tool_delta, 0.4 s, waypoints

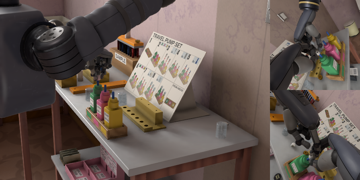R -126 428 1340, 4 99 13, 48 -13 87, 9, tips 15 33 124, 24 57 125, 5 56 125, -10 43 56, -22 42 51. L -168 436 1384, 31 93 -21, -77 37 52, 0, tips 33 -78 95, 29 -110 121, 5 -40 64, -10 -38 59, -22 -37 55. Base. Camera 1413, 0 34 94, 100 -1 0

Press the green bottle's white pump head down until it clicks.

R500498505502501500491t501514496i498493497m500493497r500500501l500500500 L500504509t500500500i500500500m500500500r500500500l500500500 B499500500
